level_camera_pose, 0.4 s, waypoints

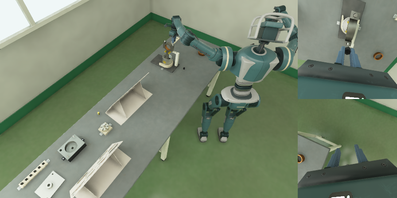R 1122 1080 1665, 0 93 37, 100 1 -1, 44. L 212 1087 1438, 1 100 0, 60 -1 80, 17. Base. Camera 1409, -1 81 59, 100 1 0
R780770666500593537600501499044 L553772610501600500560499580017 B500500500

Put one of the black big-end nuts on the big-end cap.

R781770666 L552775610501600500560499580012
